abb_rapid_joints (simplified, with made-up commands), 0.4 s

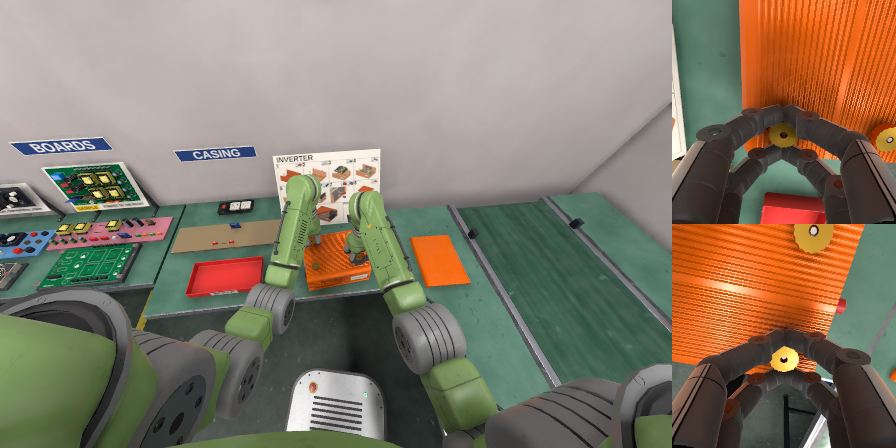R joints -23 -9 80 29 136 125 -143, 500 -22 925, 0 0 -100, 52 -85 0, 0, tips 19 -5 146, 18 6 146, -18 5 146, -18 -5 146. L joints -6 14 25 78 111 159 138, 544 149 925, 0 0 -100, -93 -36 0, 0, tips 19 5 147, 18 -6 146, -18 -5 147, -18 3 145. Torso joints 757. Base. Head 7 52. Camera 109 9 1597, 61 7 -79, 12 -99 0
T_ROB_R: MoveAbsJ [-22.8,-8.6,80.2,29.0,136.0,125.2,-142.5], v10, fine, tool0;
T_ROB_R: g_MoveTo 0.0;
T_ROB_R: Set_thumb [18.5,-4.7,145.9];
T_ROB_R: Set_index [18.4,5.9,146.3];
T_ROB_R: Set_middle [-18.4,5.2,145.8];
T_ROB_R: Set_ring [-18.4,-5.4,146.1];
T_ROB_L: MoveAbsJ [-6.0,14.0,25.3,77.5,110.5,158.9,137.7], v10, fine, tool0;
T_ROB_L: g_MoveTo 0.0;
T_ROB_L: Set_thumb [18.9,4.9,146.5];
T_ROB_L: Set_index [18.4,-6.5,146.3];
T_ROB_L: Set_middle [-18.4,-4.5,146.5];
T_ROB_L: Set_ring [-18.4,2.7,145.4];
Set_torso [756.6];
Set_base [0.0,0.0,0.0];
Set_head [6.8,51.7];

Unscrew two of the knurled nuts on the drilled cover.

T_ROB_R: g_MoveTo 33.1;
T_ROB_R: Set_thumb [18.4,-24.6,146.6];
T_ROB_R: Set_index [18.4,24.7,146.7];
T_ROB_R: Set_middle [-18.4,24.5,146.5];
T_ROB_R: Set_ring [-18.4,-24.7,146.9];
T_ROB_L: MoveAbsJ [-6.0,14.0,25.3,77.5,110.5,158.9,137.6], v10, fine, tool0;
T_ROB_L: g_MoveTo 33.6;
T_ROB_L: Set_thumb [18.8,24.7,146.7];
T_ROB_L: Set_index [18.4,-24.9,146.6];
T_ROB_L: Set_middle [-18.4,-25.0,146.6];
T_ROB_L: Set_ring [-18.4,24.8,146.5];
Set_base [0.1,-0.1,0.0];
